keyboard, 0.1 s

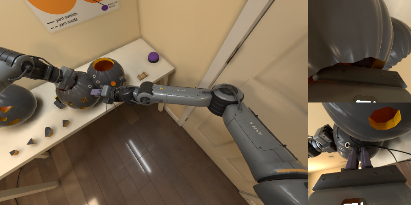R -292 506 315, -91 33 26, 38 92 14, 13. L -356 514 372, 49 84 25, 51 -51 70, 1. Base. Camera 631, 0 89 46, 100 0 0

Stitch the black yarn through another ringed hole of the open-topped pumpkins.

L> d1 s1 x1
